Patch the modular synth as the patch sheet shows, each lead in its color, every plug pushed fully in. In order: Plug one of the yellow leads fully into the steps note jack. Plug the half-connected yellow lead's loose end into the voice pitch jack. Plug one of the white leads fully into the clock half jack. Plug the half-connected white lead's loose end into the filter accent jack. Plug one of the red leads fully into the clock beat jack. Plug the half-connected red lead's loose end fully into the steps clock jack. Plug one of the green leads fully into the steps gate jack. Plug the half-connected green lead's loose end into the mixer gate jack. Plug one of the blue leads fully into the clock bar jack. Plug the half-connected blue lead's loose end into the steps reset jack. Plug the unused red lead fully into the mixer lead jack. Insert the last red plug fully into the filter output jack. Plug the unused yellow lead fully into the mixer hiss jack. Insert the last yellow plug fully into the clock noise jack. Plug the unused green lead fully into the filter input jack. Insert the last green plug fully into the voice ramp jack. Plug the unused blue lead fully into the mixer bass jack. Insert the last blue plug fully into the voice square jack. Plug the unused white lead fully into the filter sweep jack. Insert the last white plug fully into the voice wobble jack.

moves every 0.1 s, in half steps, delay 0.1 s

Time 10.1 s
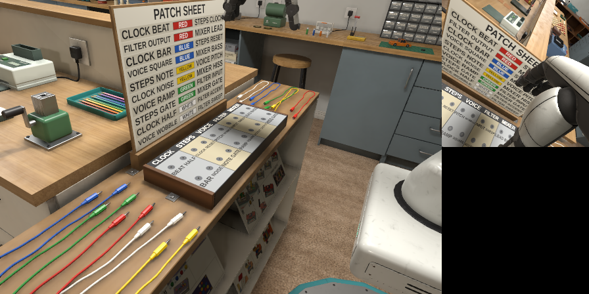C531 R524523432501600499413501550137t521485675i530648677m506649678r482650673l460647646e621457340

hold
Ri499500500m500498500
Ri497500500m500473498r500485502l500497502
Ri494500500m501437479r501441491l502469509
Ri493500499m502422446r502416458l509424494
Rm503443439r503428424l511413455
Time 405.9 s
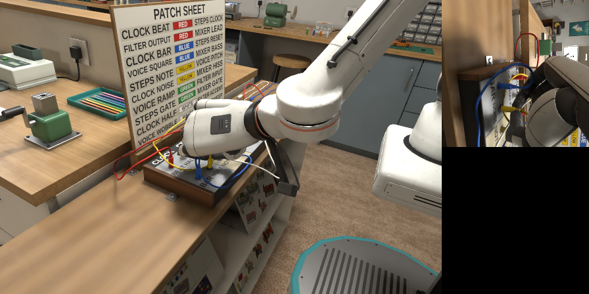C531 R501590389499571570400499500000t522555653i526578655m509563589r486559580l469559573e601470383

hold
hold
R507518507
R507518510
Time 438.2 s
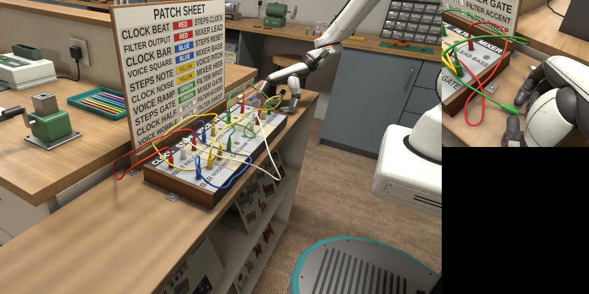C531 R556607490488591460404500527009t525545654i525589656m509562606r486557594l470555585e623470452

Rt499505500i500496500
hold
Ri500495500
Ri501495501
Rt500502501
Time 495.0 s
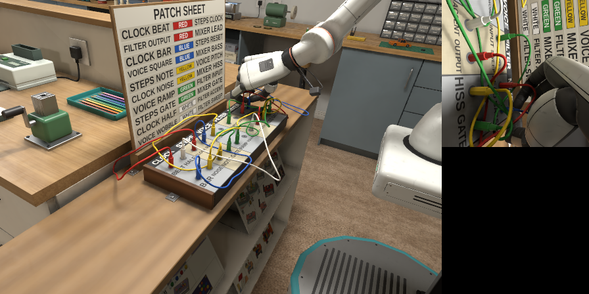C531 R529592475489580559402500482000t524551654i526583655m509562599r486557587l470556579e626458416

R500500500500500500500t500497501i499504501m500500503r500501504l500500502
Ri500500501m500500503r500500502l500500502
Ri500499500m500501503l500500502
Rt500501499m499501503r500500501l500500502
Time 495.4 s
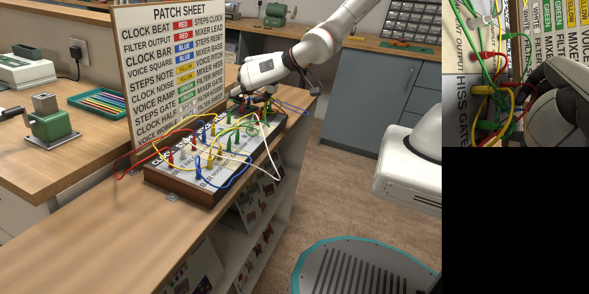C531 R529592475489580559402500482009t524545655i525589657m509561604r486557593l469556581e626458416

Ri500499499
Rl501499502
hold
R504494496t500497500i500502500
R504482487503498503500
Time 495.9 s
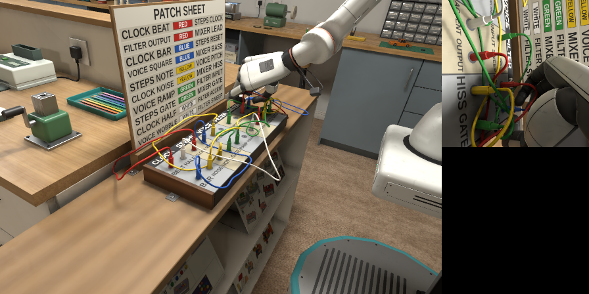C531 R529592475489580559402500482008t524546654i525588657m508562606r486557594l470556584e626458416

R506472483503496506500m500500501
R506462483503496506500m500500499
R506456486504498507500
R506450486504498510500
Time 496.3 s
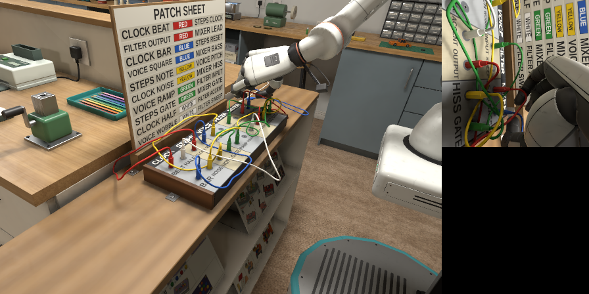C531 R530585472485578561402497480012t524543654i525590657m508562607r486557594l470555584e632456413

R504452490503500506500
R503468494500502497500
R499482499496504490500
R500486503495506489500
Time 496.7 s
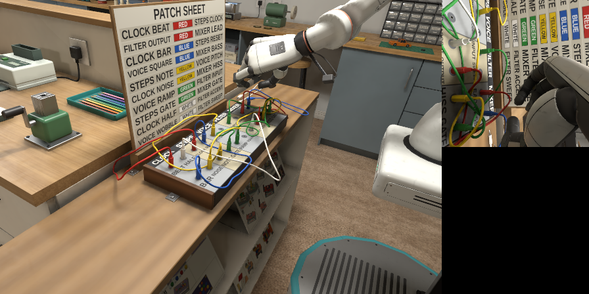C531 R530576470485577562402496481012t524543654i525590657m508562606r486557594l470555584e642455408

R500486497495504491500
R500490494496500496500
R500494497
hold
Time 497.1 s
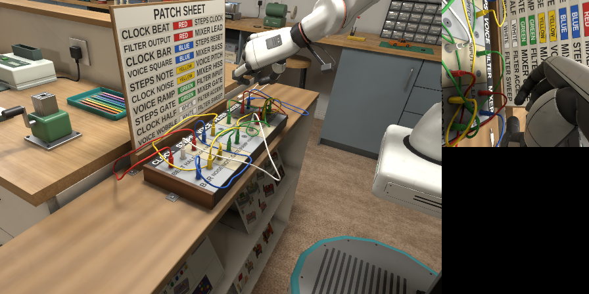C531 R530575469489580559402500482012t524543654i525590657m508562606r486557594l470555584e643455407

hold
R504496510496506504500t500502500i500498500
R505492520491514508500i500498499m500500499r500500499
R509488530490518513500t500505499i500495498m500500497r500500497l500500498
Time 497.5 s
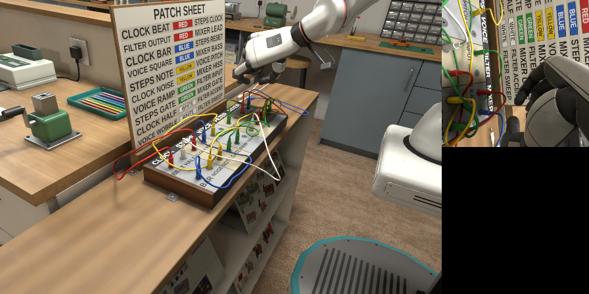C531 R531574470490581558401498485011t524544654i525589657m508562606r486557594l470555584e643455407

R511488537487522515500t500501500i500499500m501500500r500500499l501500500
R513492540484524515500t500503499i500496499m500500498r500500498l500500498
R513496543484526515500t500499501i500501501m500500502r500500502l500500501
R515500544483526517500t500501500i500498500m500500501r500500501
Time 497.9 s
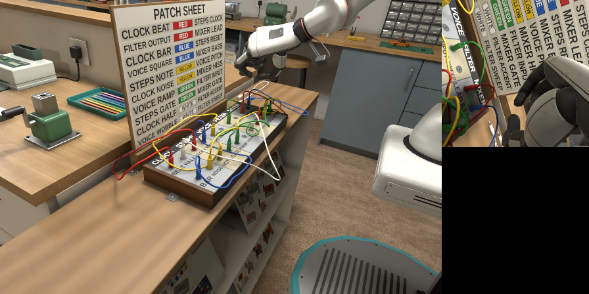C531 R533572478490586551401486504006t524547654i525586656m509562604r486557592l470555583e643455407

R515502544481526515500t500499501i500501501m500500502
R516514546480526514500
R515526547479526512500
R515526547479526512500
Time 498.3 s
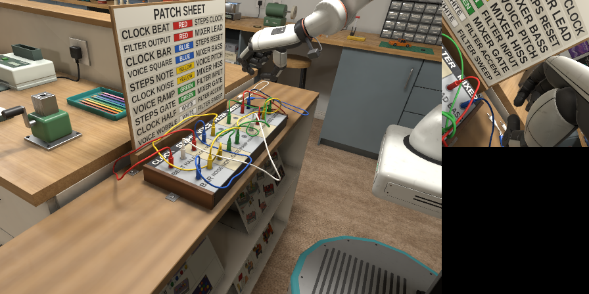C531 R536576488489592537407478529007t524546655i525587657m509562605r486557593l470555584e638456411

R515520544479524512500
R516512546478524515500
R516506546480526517500
R516504543480526517500
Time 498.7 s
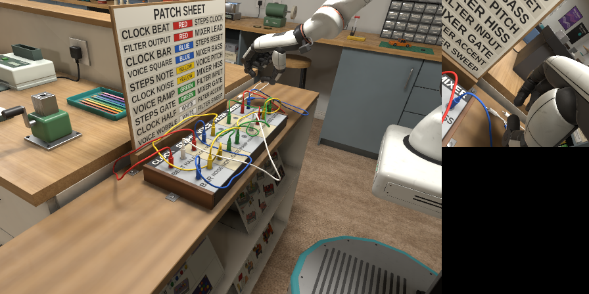C531 R538580495486596525415475547007t524546655i525587657m509562605r486557593l470555584e634456415

R517504544478526515500
R517504544478524515500
R516504543478524515500
R517504544478524515500
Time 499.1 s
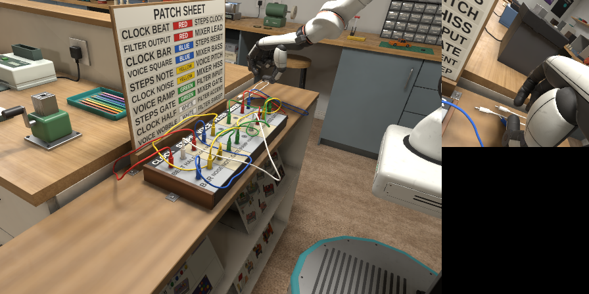C531 R541581504478597511429476566007t524546655i525587657m509562605r486557593l470555584e632457420

R516504543478524515500
R517504544478524515500
R516506543479524512500
R516504543477524514500
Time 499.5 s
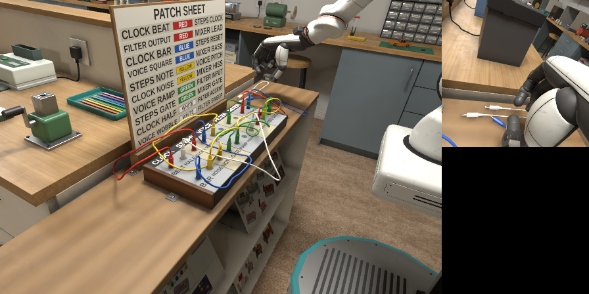C531 R543583513468595499445482582007t524546655i525587657m509562605r486557593l470555584e630459426

R515510538479522512500
R512530536479520507500
R508554528479516504500
R504556516486508500500
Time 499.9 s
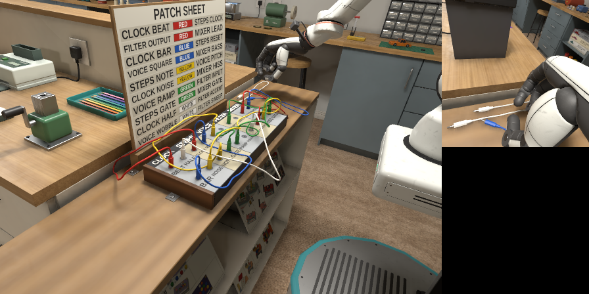C531 R545588521460591488460494591007t524546655i525587657m509562605r486557593l470555584e627461434

R503546506492504497500
R501522501
hold
hold
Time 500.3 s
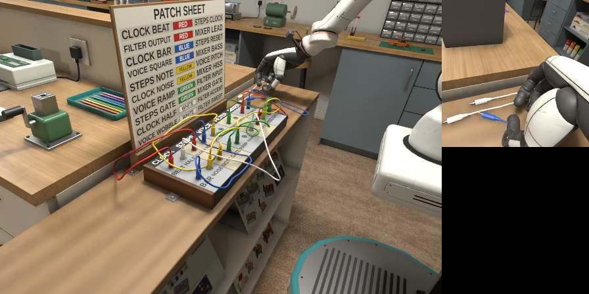C531 R546597522461591484462500593007t524546655i525587657m509562605r486557593l470555584e623465442

hold
hold
hold
R500498497
hold
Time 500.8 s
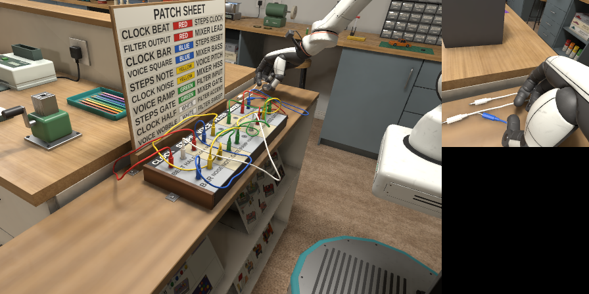C531 R546597522461591484462500593007t524546655i525587657m509562605r486557593l470555584e623465442

hold
hold
R487506490500496500500
R475516483501494501500
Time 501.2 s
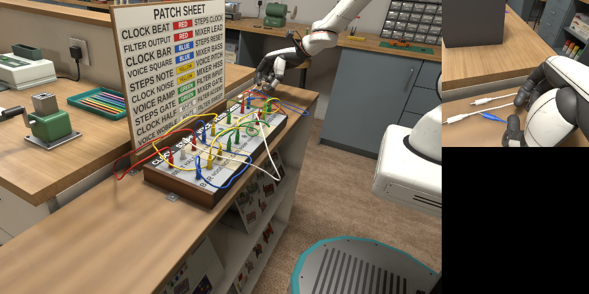C531 R545597522461591484462500593007t524546655i525587657m509562605r486557593l470555584e623465442

R468522478503494503500
R466522480501494501500
R476522487
R486522491500498500500
